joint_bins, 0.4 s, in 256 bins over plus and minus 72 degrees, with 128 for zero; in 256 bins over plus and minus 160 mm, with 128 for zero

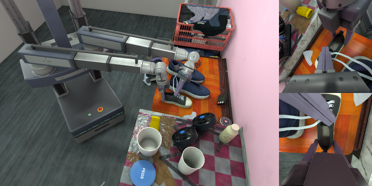R joints -49 176 154 -1 -78 5, 570 412 32, 15 14 -98, 69 -73 0, 51. L joints 40 136 125 39 -100 45, 618 459 82, 27 -58 -77, -94 3 -35, 0. Torso joints 357. Camera 1034 -57 912, -52 31 -80, 53 85 -1

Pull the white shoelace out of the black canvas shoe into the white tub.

128 128 128 128 128 128 132 128 129 129 127 127 101 1 128
